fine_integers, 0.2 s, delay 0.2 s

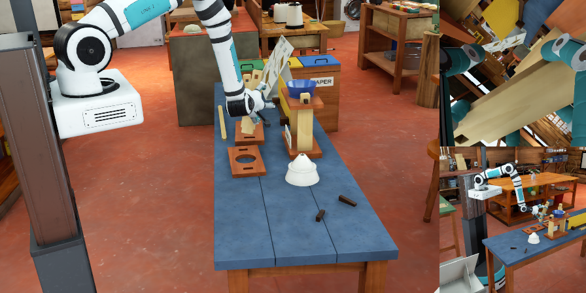R 661 287 206, 60 75 -27, -74 65 14, 100, tips 0 -57 147, 56 -19 147, 34 47 146, -34 47 146, -56 -19 146. Base. Camera -11 -1106 713, 32 86 -40, 92 -37 -7
66131,28736,20565,-6936,17773,7180,9978,0,-5684,14673,5557,-1920,14664,3431,4742,14640,-3401,4736,14629,-5552,-1926,14642,0,0,0

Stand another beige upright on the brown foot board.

67953,35250,20759,-8371,14862,8510,8482,0,-5646,14679,4448,-421,14462,2828,2940,14441,-3001,3036,14429,-4455,-318,14443,-3,-2,0
